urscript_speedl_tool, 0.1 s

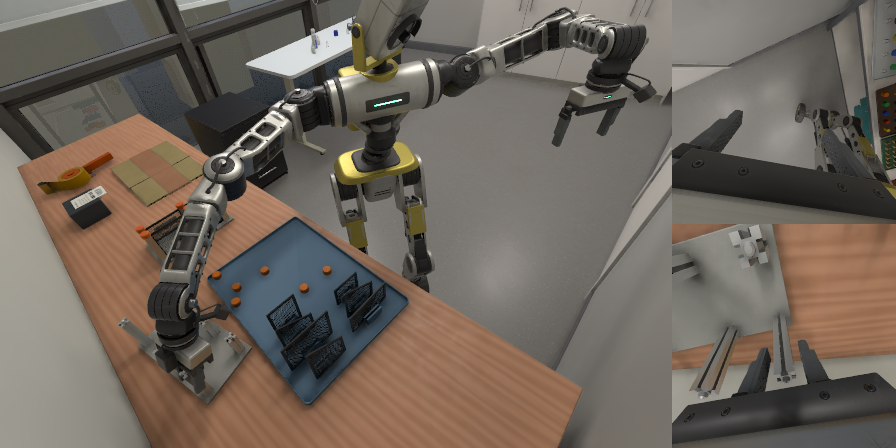R -387 644 239, -17 94 -29, 85 -1 -53, 40. L 544 482 715, 0 100 0, -98 0 -20, 110. Base. Camera 1551, -9 70 71, 99 13 0

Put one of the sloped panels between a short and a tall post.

speedl(in_tool([0.000, 0.000, 0.000, 0.00, 0.00, 0.00]), a=5) # right
rq_move(163) # right
speedl(in_tool([0.000, 0.000, 0.000, 0.00, 0.00, 0.00]), a=5) # left
rq_move(0) # left
set_base([0.000, 0.000, 0.00])
